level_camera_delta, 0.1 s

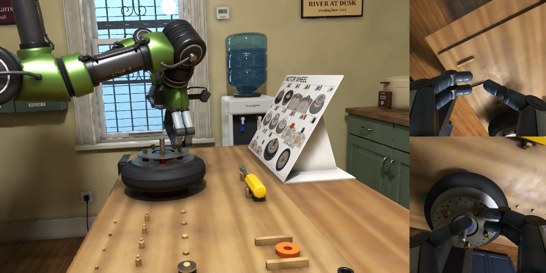R -71 165 770, 0 100 0, 42 0 -91, 16, tips 0 -17 129, 12 16 130, -12 16 130. L -138 115 1154, 0 100 0, 91 0 -41, 16, tips 0 17 129, 12 -16 131, -12 -15 131. Base. Camera 284, -1 18 98, 100 4 0

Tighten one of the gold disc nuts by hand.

R500484500500513500501t500500500i500500500m500500500 L500500500500500500501t500500500i500500500m500500500 B500500500
